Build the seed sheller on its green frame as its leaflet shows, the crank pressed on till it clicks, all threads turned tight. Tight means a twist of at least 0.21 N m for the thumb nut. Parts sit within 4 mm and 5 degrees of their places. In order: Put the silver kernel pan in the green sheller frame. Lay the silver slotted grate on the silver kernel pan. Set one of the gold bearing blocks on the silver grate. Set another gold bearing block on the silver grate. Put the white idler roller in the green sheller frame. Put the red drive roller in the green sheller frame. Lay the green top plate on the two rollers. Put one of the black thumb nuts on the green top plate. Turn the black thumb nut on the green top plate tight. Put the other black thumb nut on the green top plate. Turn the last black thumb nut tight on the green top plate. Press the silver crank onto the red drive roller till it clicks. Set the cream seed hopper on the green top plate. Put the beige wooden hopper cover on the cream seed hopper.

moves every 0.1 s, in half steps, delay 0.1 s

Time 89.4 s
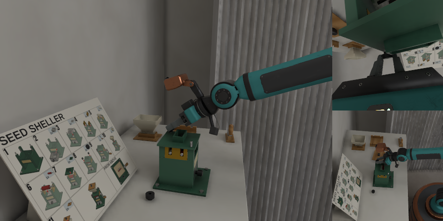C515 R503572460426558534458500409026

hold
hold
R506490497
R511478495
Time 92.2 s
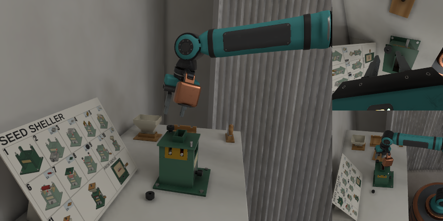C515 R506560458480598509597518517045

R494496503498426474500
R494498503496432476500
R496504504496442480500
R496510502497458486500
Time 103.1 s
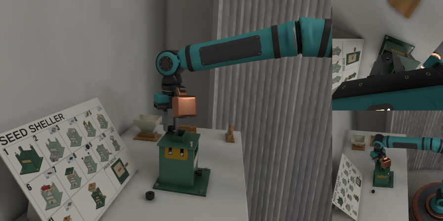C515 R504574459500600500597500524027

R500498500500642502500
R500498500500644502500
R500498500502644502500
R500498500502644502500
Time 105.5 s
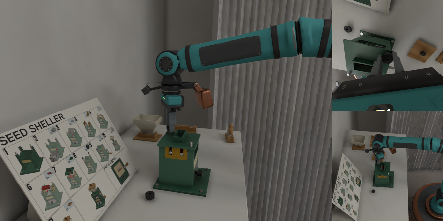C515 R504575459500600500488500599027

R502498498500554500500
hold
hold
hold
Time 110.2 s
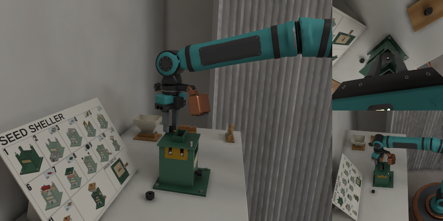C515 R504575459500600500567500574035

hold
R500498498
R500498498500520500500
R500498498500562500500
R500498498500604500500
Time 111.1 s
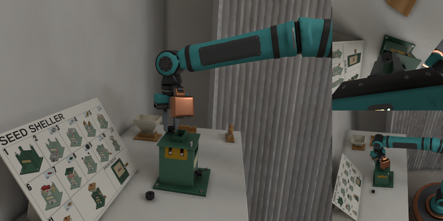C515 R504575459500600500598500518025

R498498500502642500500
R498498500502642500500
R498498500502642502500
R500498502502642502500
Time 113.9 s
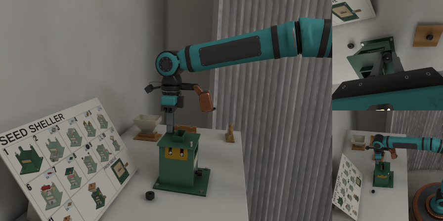C515 R504575459500600500521500598025

R502498498500500500511
hold
hold
hold
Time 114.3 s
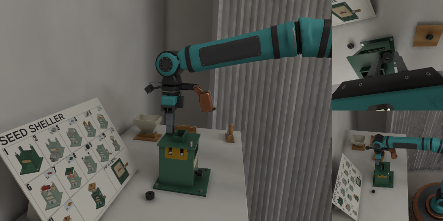C515 R504575459500600500521500598036

R502498498500484500500
R502498498500442500500
R502498498500400500500
R502496498500370502500
R502496500500360502500
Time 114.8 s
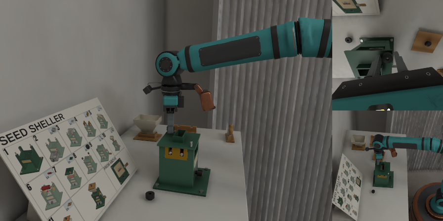C515 R504575459500600500497500600036

R502496500500358502500
R502498500502358500500
R500498498502358500500
R500498498502358500500
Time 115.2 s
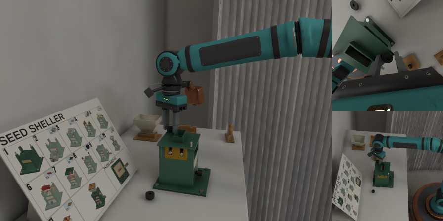C515 R504575460500600499426500567036

R500496498500358502500
R502498498500358502500
R502498498500360502500
R502498498502360502500
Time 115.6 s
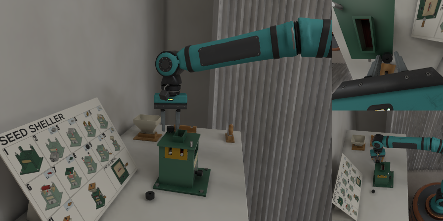C515 R504575460500600499400500493036

R502496498502360502500
R502496498500358502500
R502496498500358500500
R500498498500358500500
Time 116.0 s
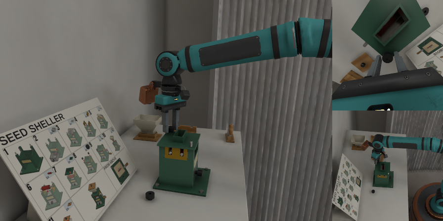C515 R504575460500600500435500424036

R500498498500358502500
R500498498500358502500
R502496498500358502500
R502496498500358500500
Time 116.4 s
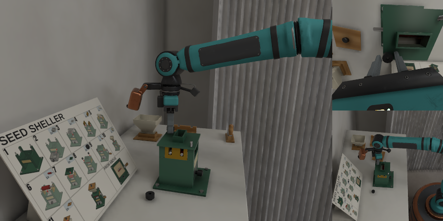C515 R503575459500600500511500401036

R502496496500358500500
R502498496500358500500
R502498498500360500500
R502498498500360500500
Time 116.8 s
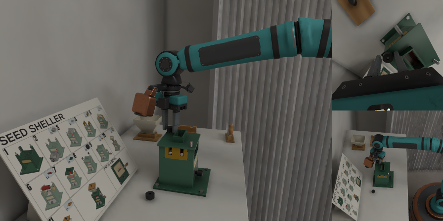C515 R504575459500600500579500439036

R502498498500360500500
R502498498500358500500
R502498498500358500500
R504496498500360500500
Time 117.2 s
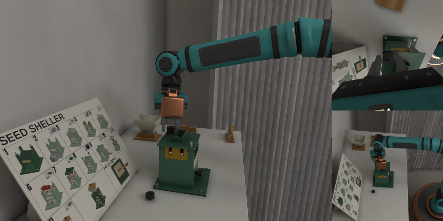C515 R504575459500600499599500514036

R502496498500390500500
R502496498500434500500
hold
R502498498
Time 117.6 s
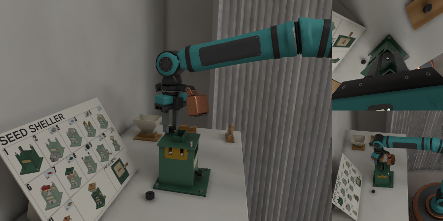C515 R504575459500600499569501572036

hold
hold
R502498498502500500464
hold
hold
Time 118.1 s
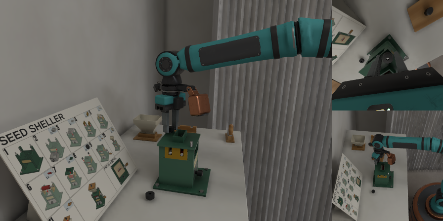C515 R504575459500600499567501574030

hold
R502498498500514500500
R502498498500554500500
R500498498500596500500
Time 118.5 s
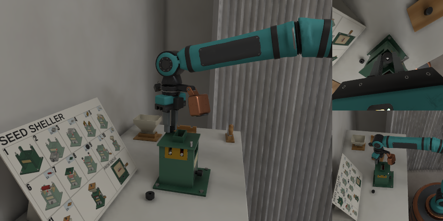C515 R504575459500600500569500572026

R500498498500626500500
R500498498500638500500
R500498498500642502500
R500498500500642502500
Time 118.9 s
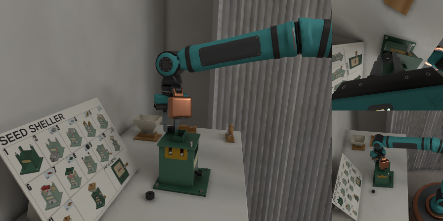C515 R504575459500600500599500512026

R500498500500642502500
R500498500502642502500
R500498500502642502500
R500498500502642502500
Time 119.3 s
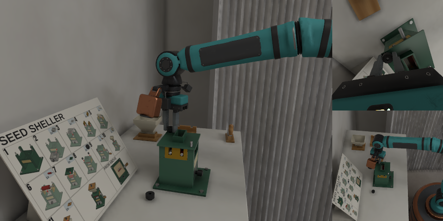C515 R504575459500600500577500436026

R500498500502642502500
R500498500502642502500
R502498500502642502500
R502498500502642502500
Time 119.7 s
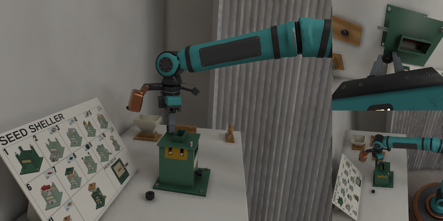C515 R504575459500600500508500400026

R502498502502642500500
R502498500502642500500
R502498500502642500500
R502498500502642500500
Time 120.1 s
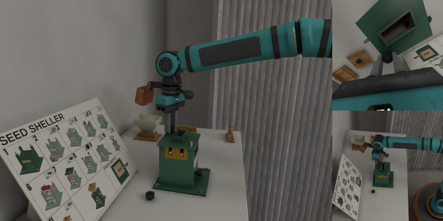C515 R504575459500600500433500426026

R504498500502642500500
R504498500502642500500
R504498500502642500500
R504498500502640500500
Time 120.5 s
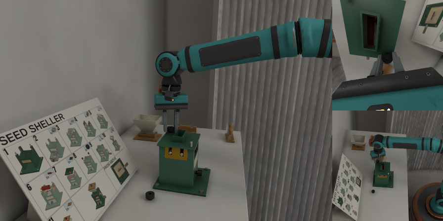C515 R504575459500600500400500497026

R504498498500640500500
R504498498500642500500
R504498498500642500500
R502498498500642500500
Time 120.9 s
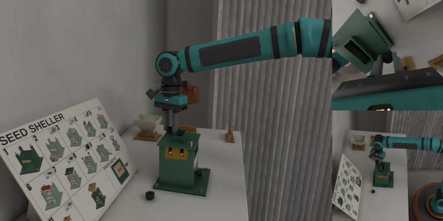C515 R504575459500600500428500570026

R502498498500642500500
R502498498500642500500
R502498498500614500500
R502498498500570500500
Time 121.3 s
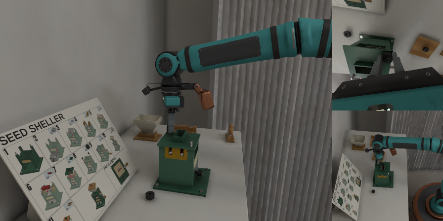C515 R504575459500600500500500600026

hold
R502498498500508500500
hold
hold
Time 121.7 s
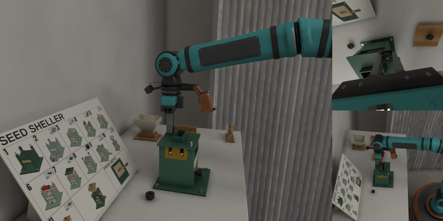C515 R504575459500600500521500598026

R502498498500500500510
hold
hold
hold
R502496498500490500500
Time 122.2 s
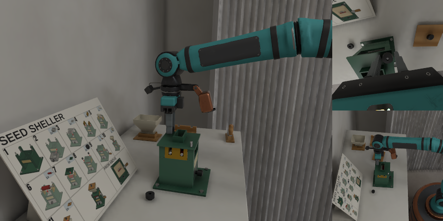C515 R504575459501600500521500598036

R502496498500450500500
R502496498500408500500
R502498498500374500500
R502498498500360500500
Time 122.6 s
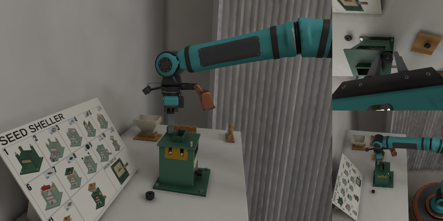C515 R504575459501600500491500600036

R502498498500356502500
R502496500500356502500
R502496500502358502500
R502496500502358502500
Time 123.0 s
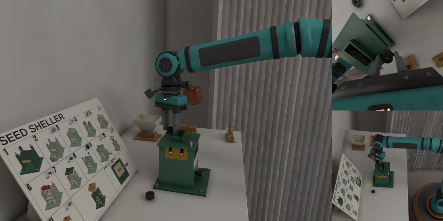C515 R504575459500600500422501562036

R502498498502356500500
R502498498500356500500
R502498498500356500500
R502496498500358502500
